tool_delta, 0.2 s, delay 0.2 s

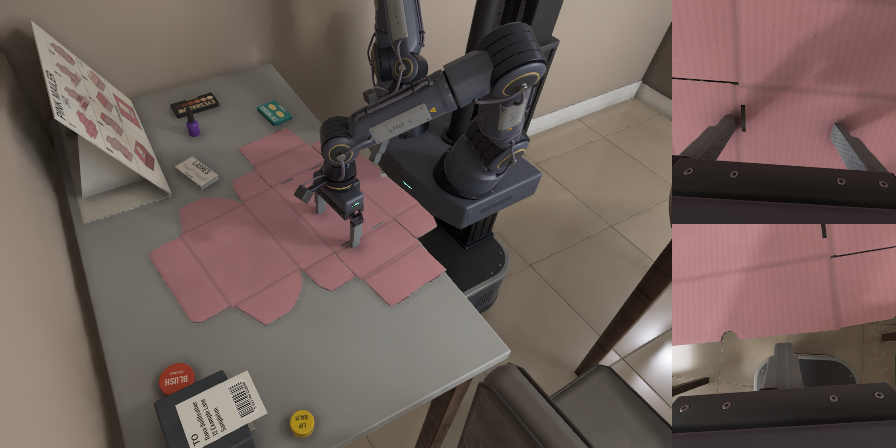R 103 798 952, -32 88 -35, -59 10 80, 0. L 9 785 716, -1 100 0, -59 0 81, 110. Base. Camera 800, 1 74 67, 100 -1 0

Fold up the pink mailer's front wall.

R510501513500500500500 L499499510500499500501 B500500500
